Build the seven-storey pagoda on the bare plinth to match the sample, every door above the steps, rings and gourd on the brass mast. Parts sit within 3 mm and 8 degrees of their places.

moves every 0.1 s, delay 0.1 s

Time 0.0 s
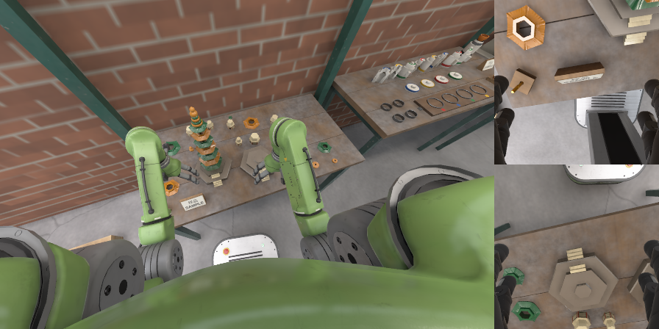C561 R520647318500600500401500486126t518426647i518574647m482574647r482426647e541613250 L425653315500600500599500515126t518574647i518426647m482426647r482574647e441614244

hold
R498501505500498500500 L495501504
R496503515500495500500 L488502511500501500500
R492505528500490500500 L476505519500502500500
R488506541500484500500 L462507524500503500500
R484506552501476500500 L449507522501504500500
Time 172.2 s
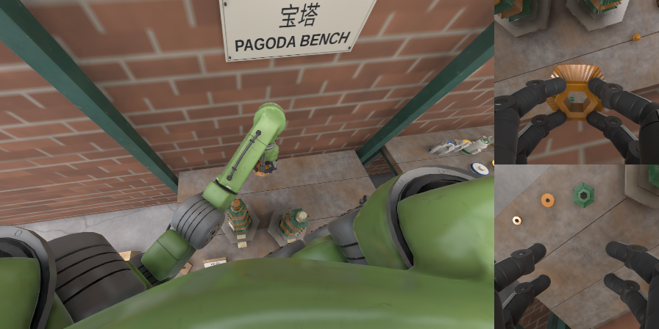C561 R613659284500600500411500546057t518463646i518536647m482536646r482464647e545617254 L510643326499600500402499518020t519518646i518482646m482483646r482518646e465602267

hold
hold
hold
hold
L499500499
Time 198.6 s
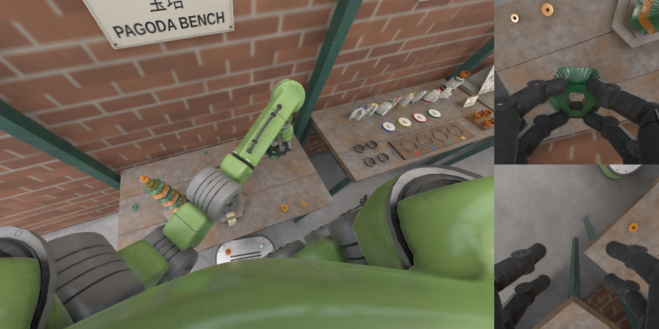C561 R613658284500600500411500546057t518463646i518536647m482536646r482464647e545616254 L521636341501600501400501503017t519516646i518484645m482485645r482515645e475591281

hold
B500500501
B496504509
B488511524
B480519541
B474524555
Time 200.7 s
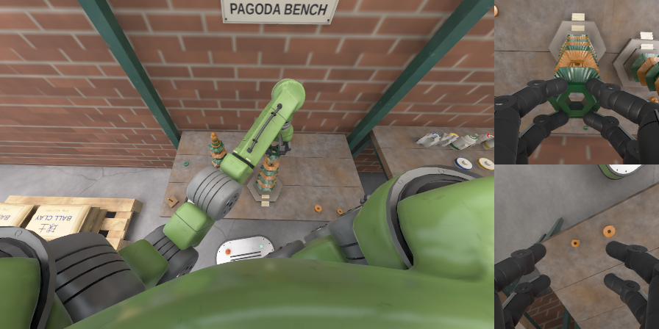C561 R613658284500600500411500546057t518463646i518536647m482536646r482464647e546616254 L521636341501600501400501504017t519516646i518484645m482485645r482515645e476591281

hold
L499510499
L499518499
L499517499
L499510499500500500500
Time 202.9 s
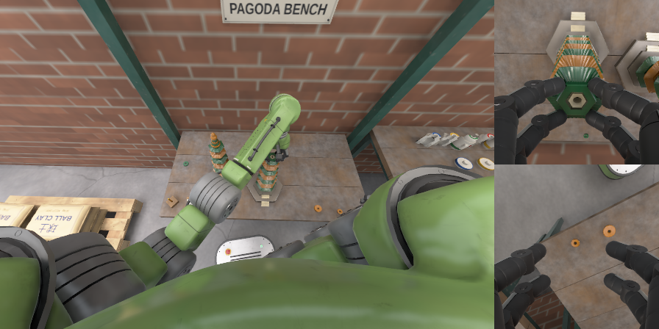C561 R613658284500600500411500546057t518463646i518536647m482536646r482464647e545616254 L521646341500600500400500503022t519519646i518481646m482482646r482518646e475597280

L489476493500499500500t499500501i500501501m500500501r500501501
L480485487t499496499i500505499m500505499r500495499
L470495482t500499501i500501501m500501501r500500501
Re500499500 L458508478499499500500t500497499i500504499m500504499r500497499e473516475
L450518477t500501501i500500501m500499501r500502501
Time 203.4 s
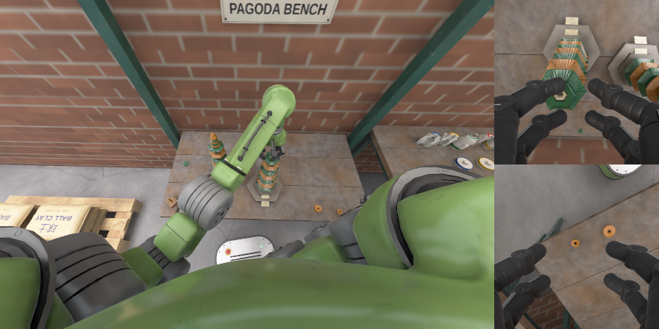C561 R613658284500600500411500546057t518463646i518536647m482536646r482464647e545616254 L513637336501600501400501503020t518518646i518482646m482483646r482517646e469594274

L446525479499498501500
L445528483
L445532486499498501500m500499500
L445533490499498501500
L444533494500497501500
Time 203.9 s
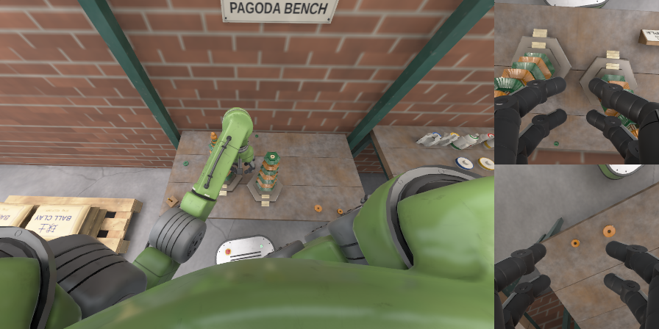C561 R613657284500600500411500546057t518463646i518536647m482536646r482464647e546615254 L485649327501600501400501500021t518519647i518482647m482482647r482518646e453605259

L444533497500497501500
L445533500500497501500
L445532503500497501500
L445532506500496501500
L445532508500496501500
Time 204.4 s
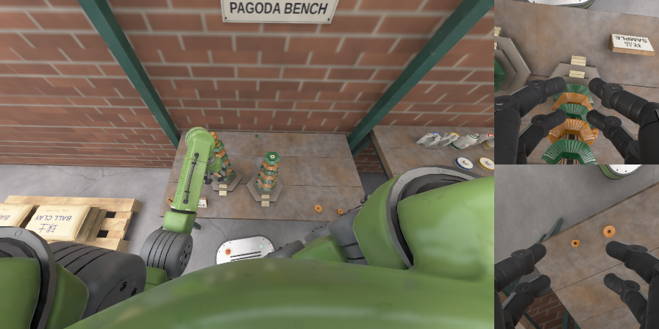C561 R613657284500600500411500546057t518463646i518536647m482536646r482464647e546615254 L456666326501600500400501494021t518519647i518482647m482482647r482519647e445615251

L444532510500496501500
L445531511501495501500
L445531511501495501500
L445532509501495501500
L445533506501494501500
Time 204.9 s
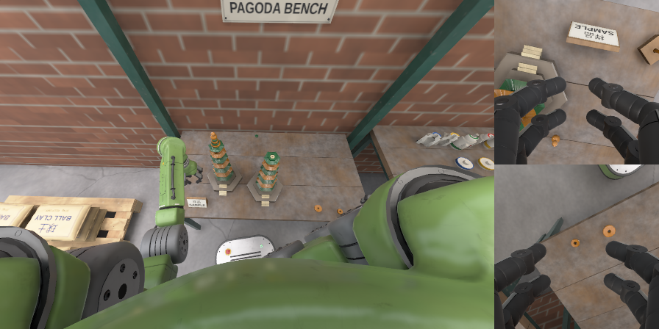C561 R613657284500600500411500546057t518463646i518536647m482536646r482464647e546615254 L426683331501600499401501486021t518519647i518482647m482482647r482519647e439622256

L446534503501493502500
L448535497501493502500
L450536490501494502500
L455534484501494501500
L462531481501495501500
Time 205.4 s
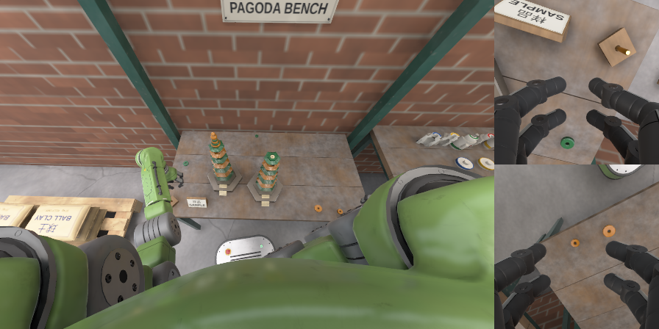C561 R613657284500600500411500546057t518463646i518536647m482536646r482464647e546615254 L398702331501600499403501475021t518519647i518482647m482482647r482519647e431627263

L473525482501496502500
L483518485
L491509491500499501500
hold
Le503512496
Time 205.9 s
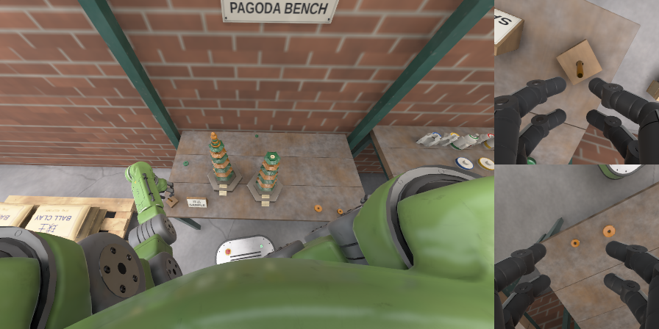C561 R613657284500600500411500546057t518463646i518536647m482536646r482464647e546615254 L385713323501600500405501469021t518519647i518482647m482482647r482519647e426630262

hold
hold
hold
L500507497
L499515496
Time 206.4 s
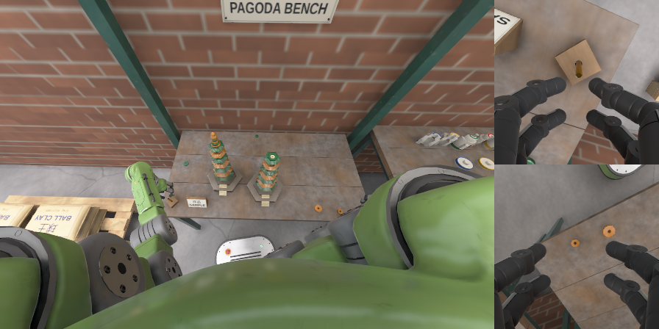C561 R613657284500600500411500546057t518463646i518536647m482536646r482464647e546615254 L385713323500600500405500469021t518519647i518482647m482482647r482519647e427632261

L499522496
L499524498500499501500t500496500i500503500m500503500r500497500
L500522499t500494500i500505500m500505500r500495500
L500515500t500494500i500506500r500495500
L501508500t500494500i500506500m500505500r500495500
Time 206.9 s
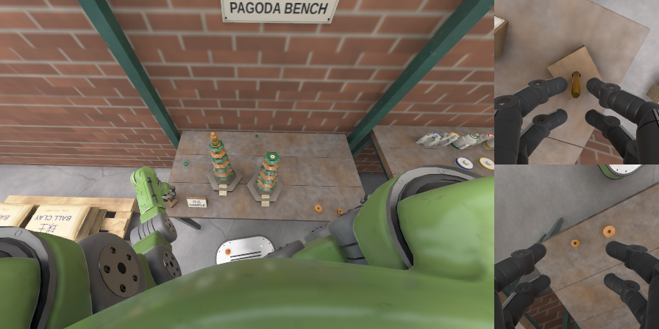C561 R613657284500600500411500546057t518463646i518536647m482536646r482464647e546615254 L385724322500600499405500468016t518515647i518484647m482484647r482516647e425633263

Lt500494500i500506500m500505500r500495500
Lt500494500i500506500m500505500r500495500
Lt500499499i500501499m500505500r500495500
Lm500505500r500495500
Lt500497499i500504499m500503500r500497500
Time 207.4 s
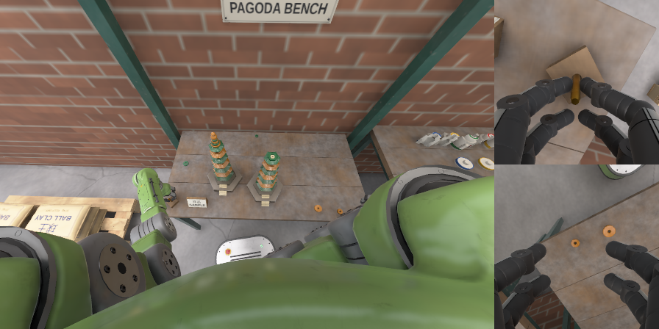C561 R613657284500600500411500546057t518463646i518536647m482536646r482464647e546615254 L385726322500600500405500468005t518510648i518489648m482491647r482509647e425633264

Lt500491497i500512496m500507496r500493496e502504497
Lt500486494i500519492m500514492r500486492
Lt500483492i500525488m500519489r500481489
hold
Li500524488
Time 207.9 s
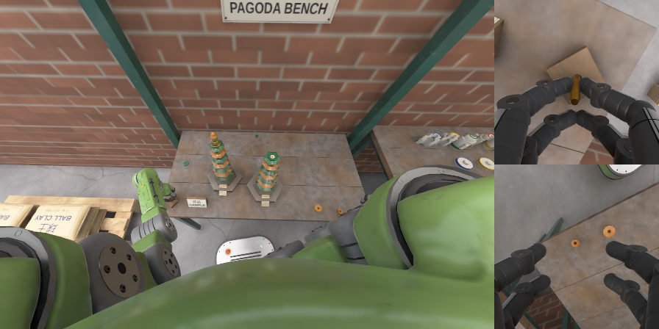C561 R613657284500600500411500546057t518463646i518536647m482536646r482464647e546615254 L385726322500600500405500468003t518508647i518490647m482495645r482506645e425634263

L499496499t500486493i500521490m500515492r500485492
L500490499t500490496i500514494m500508496r500491496
L500484500t500492497i500512495m500506497r500494497
L500479500
L500477500t500490496i500513494m500508496r500492496
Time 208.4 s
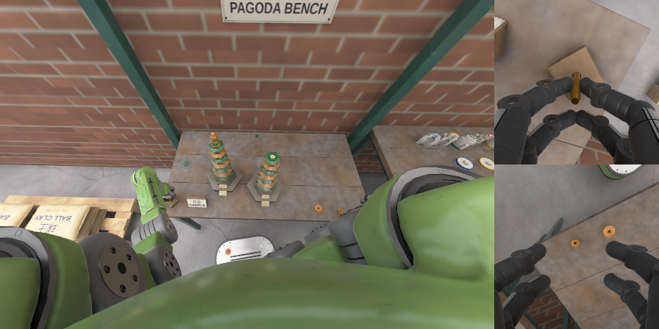C561 R613657284500600500411500546057t518463646i518536647m482536646r482464647e546615254 L385722322500600500405499468003t518509647i518490647m482494645r482506645e426634262

L500478500t500489495i500515493m500510495r500490495
L500483500t500487494i500518492m500512494r500488494
L500490499t500486493i500520490m500514493r500486493
L500495499t500488494i500518491m500512494r500488494
Lt500492496i500512494m500507497r500493497
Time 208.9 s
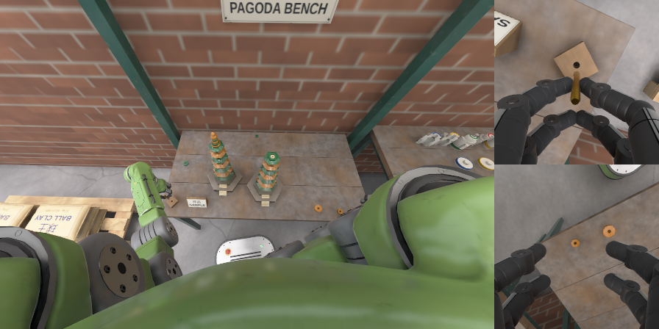C561 R613657284500600500411500546057t518463646i518536647m482536646r482464647e546615254 L385712322500600500405499468003t518508647i518490647m482494645r482506645e427632260

Li500512495
hold
L502500500
L509496502
L519492504
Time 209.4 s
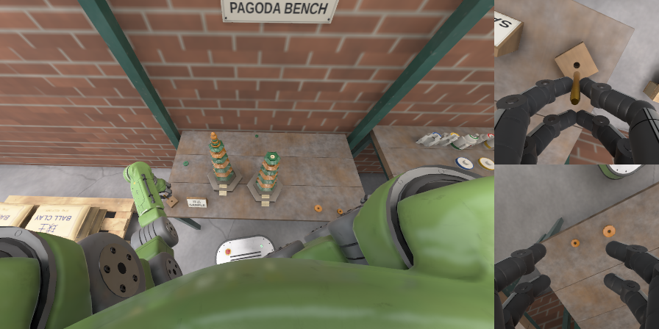C561 R613657284500600500411500546057t518463646i518536647m482536646r482464647e546615254 L385711322500600500405500468003t518508647i518489647m482494645r482506645e427632260

L533487507
L544482510t500491496i500514494m500508496
L552478512500500499500
L557475513t500489496i500516493m500510496r500490496
L559474512t500488495i500518492m500512494r500488494
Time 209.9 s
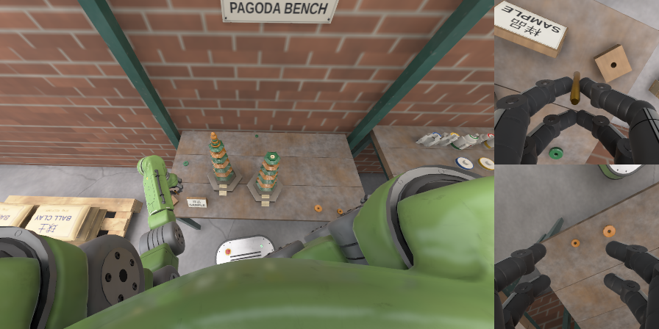C561 R613657284500600500411500546057t518463646i518536647m482536646r482464647e546615254 L403703326499600500405499468003t518508647i518490647m482494645r482506645e435631256

L559473509t500487494i500520490m500514493r500486493
L556468503t500485493i500522489m500516492r500484492
L554464497t500484492i500524488m500518491r500482491
L551460492
L549458489499501498500
